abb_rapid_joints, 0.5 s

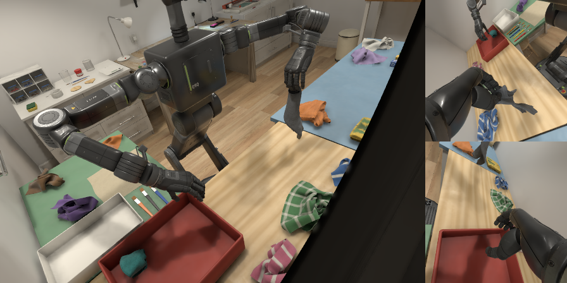R joints 34 93 -46 113 118 -48 -52, 354 -360 993, 3 4 -100, 53 85 5, 59, tips 15 10 124, 21 84 125, 4 84 125, -13 85 122, -27 87 110. L joints 98 58 -82 108 119 -76 -39, 386 183 1134, 0 7 -100, 0 100 7, 0, tips 17 -42 121, 20 -58 124, 4 -56 124, -13 -54 122, -28 -56 109. Torso joints 358. Base. Camera 843 -561 1619, -63 44 -64, 68 72 -17
T_ROB_R: MoveAbsJ [34.2,92.9,-46.5,112.6,118.4,-47.8,-52.0], vmax, fine, tool0;
T_ROB_R: g_MoveTo 59.3;
T_ROB_R: Set_thumb [15.0,9.8,124.2];
T_ROB_R: Set_index [20.9,84.0,125.1];
T_ROB_R: Set_middle [3.8,84.2,125.1];
T_ROB_R: Set_ring [-12.9,85.1,121.7];
T_ROB_R: Set_little [-27.3,87.0,109.5];
T_ROB_L: MoveAbsJ [98.2,58.5,-82.3,108.1,119.2,-76.1,-39.4], vmax, fine, tool0;
T_ROB_L: g_MoveTo 0.0;
T_ROB_L: Set_thumb [16.5,-42.2,121.4];
T_ROB_L: Set_index [20.5,-58.0,124.4];
T_ROB_L: Set_middle [4.0,-56.4,124.1];
T_ROB_L: Set_ring [-12.8,-53.9,121.9];
T_ROB_L: Set_little [-27.9,-55.7,109.3];
Set_torso [358.3];
Set_base [0.0,0.0,0.0];

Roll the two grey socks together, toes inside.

T_ROB_R: Set_thumb [15.1,9.5,124.2];
T_ROB_R: Set_index [20.9,84.2,125.1];
T_ROB_R: Set_middle [3.8,84.4,125.1];
T_ROB_R: Set_ring [-12.9,85.2,121.7];
T_ROB_R: Set_little [-27.2,86.9,109.5];
T_ROB_L: MoveAbsJ [93.9,58.0,-83.4,109.3,116.5,-71.9,-40.5], vmax, fine, tool0;
T_ROB_L: Set_thumb [16.4,-46.6,120.0];
T_ROB_L: Set_index [20.3,-52.8,122.6];
T_ROB_L: Set_middle [4.1,-56.0,123.7];
T_ROB_L: Set_ring [-12.8,-53.8,122.0];
Set_base [-0.1,0.0,0.0];
